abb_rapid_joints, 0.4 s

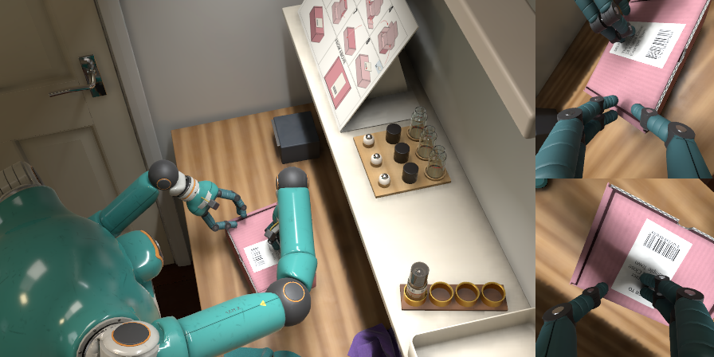R joints 78 24 -61 70 75 -96 -49, 494 -42 92, -12 -4 -99, -28 96 0, 43, tips 0 -31 146, 12 29 147, -12 29 149. L joints 16 9 -7 124 25 -89 30, 442 114 91, 52 -41 -75, -85 -23 -47, 17, tips 0 17 145, 12 -17 146, -12 -17 147. Torso joints 480. Base. Camera -25 -851 1595, 32 53 -79, 82 -57 -6
T_ROB_R: MoveAbsJ [77.6,24.4,-61.4,69.6,74.7,-96.2,-48.8], vmax, fine, tool0;
T_ROB_R: g_MoveTo 43.4;
T_ROB_R: Set_thumb [0.0,-31.5,146.0];
T_ROB_R: Set_index [11.5,28.8,146.6];
T_ROB_R: Set_middle [-11.5,29.2,149.0];
T_ROB_L: MoveAbsJ [16.0,9.5,-7.3,124.2,25.4,-88.7,30.2], vmax, fine, tool0;
T_ROB_L: g_MoveTo 17.0;
T_ROB_L: Set_thumb [0.0,17.3,145.0];
T_ROB_L: Set_index [11.5,-16.8,146.5];
T_ROB_L: Set_middle [-11.5,-16.8,146.7];
Set_torso [479.8];
Set_base [0.0,0.0,0.0];

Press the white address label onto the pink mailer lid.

T_ROB_R: MoveAbsJ [76.3,30.7,-59.1,84.6,77.1,-101.5,-40.4], vmax, fine, tool0;
T_ROB_R: g_MoveTo 115.2;
T_ROB_R: Set_thumb [0.0,-70.5,145.6];
T_ROB_R: Set_index [11.5,65.5,147.1];
T_ROB_R: Set_middle [-11.5,69.8,146.9];
T_ROB_L: MoveAbsJ [19.5,11.4,-3.5,128.1,29.0,-96.0,32.1], vmax, fine, tool0;
T_ROB_L: g_MoveTo 74.8;
T_ROB_L: Set_thumb [0.0,52.2,145.4];
T_ROB_L: Set_index [11.5,-42.9,146.5];
T_ROB_L: Set_middle [-11.5,-42.8,146.8];
Set_base [0.2,-0.1,0.0];
